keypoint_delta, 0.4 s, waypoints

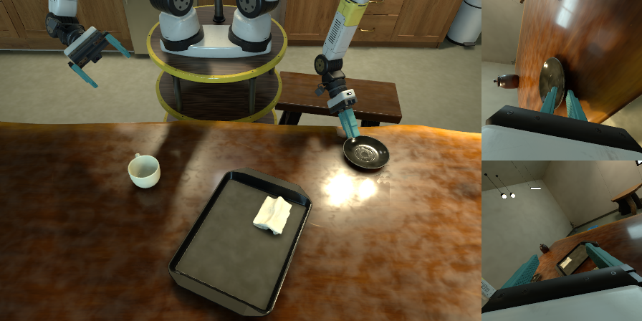R -350 557 830, 69 7 -72, -69 38 -62, 110. L 396 845 877, 31 58 -76, -21 82 54, 24. Camera 874, 1 75 67, 100 -1 0

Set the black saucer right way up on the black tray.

R500500500 L505501486
